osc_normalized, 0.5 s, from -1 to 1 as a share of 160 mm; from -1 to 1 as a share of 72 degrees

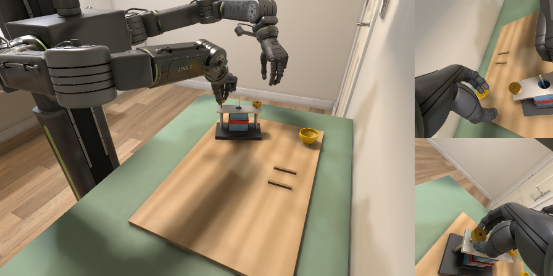R 451 135 919, -1 11 -99, -1 99 11, 18, tips 12 25 104, 20 57 105, 6 55 105, -9 36 47, -18 35 43. L 573 222 969, -1 0 -100, -72 70 0, 36, tips 13 -15 104, 20 -63 105, 6 -64 105, -9 -34 56, -18 -33 50. Base. Camera 736 -518 1261, -38 73 -57, 90 44 -4

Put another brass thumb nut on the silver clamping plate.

[0.005, 0.003, -0.062, 0.000, 0.000, 0.000, 0.93, 0.000, 0.000, 0.000, 0.000, 0.000, 0.000, 0.000, 0.000, 0.000, 0.000, 0.000, 0.000, 0.000, 0.000, 0.000, 0.000, 0.000, 0.000, 0.000, 0.000, 0.000, 0.11, 0.000, 0.000, 0.000, 0.000, 0.000, 0.000, 0.000, 0.000, 0.000, 0.000, 0.000, 0.000, 0.000, 0.000, 0.000, 0.000, 0.000, 0.000]
